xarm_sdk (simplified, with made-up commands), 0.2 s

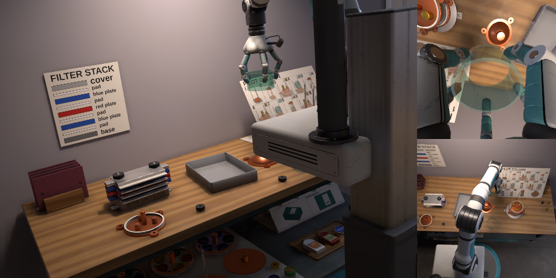R 592 -158 304, 0 0 -100, 66 75 0, 93, tips 0 -53 146, 51 -17 146, 33 45 146, -33 45 146, -51 -16 146. Base. Camera -559 731 515, 84 -47 -28, -51 -85 -12
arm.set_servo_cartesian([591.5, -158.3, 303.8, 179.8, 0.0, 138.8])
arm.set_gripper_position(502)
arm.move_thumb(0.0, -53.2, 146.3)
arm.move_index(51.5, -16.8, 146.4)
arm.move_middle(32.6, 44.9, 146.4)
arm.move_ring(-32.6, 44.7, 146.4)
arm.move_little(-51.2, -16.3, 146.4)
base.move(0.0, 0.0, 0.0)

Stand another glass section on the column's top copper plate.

arm.set_servo_cartesian([576.2, -206.7, 315.0, 180.0, 0.0, 138.7])
arm.set_gripper_position(421)
arm.move_thumb(0.0, -38.1, 143.2)
arm.move_index(29.5, -9.0, 141.4)
arm.move_middle(16.8, 26.8, 141.4)
arm.move_ring(-16.7, 26.6, 141.4)
arm.move_little(-30.1, -9.5, 141.4)
base.move(-0.1, -0.2, 0.0)
